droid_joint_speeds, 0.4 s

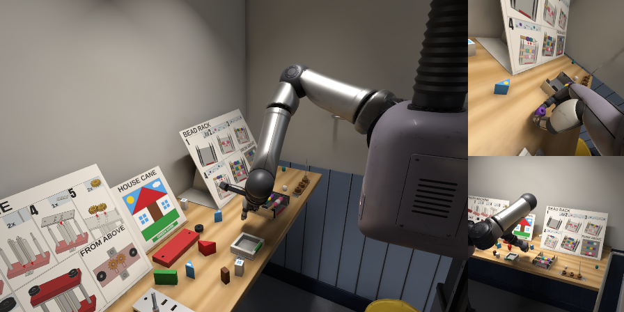R joints 112 28 33 123 62 79 10, 427 -178 52, 33 4 -94, 10 -99 0, 4, tips 13 27 104, 13 51 105, 6 37 56, -8 34 51. Torso joints 792. Base. Camera 148 480 522, 40 -84 -36, -91 -42 -2

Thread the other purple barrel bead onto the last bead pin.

[0.60, 0.68, -0.65, 0.46, -0.32, 0.01, -0.14, 1.00, 0.000, 0.000, 0.000, 0.000, 0.000, 0.000, 0.000, 0.003, -0.005, 0.000, 0.003, -0.006, -0.003, 0.000, 0.000, 0.000]
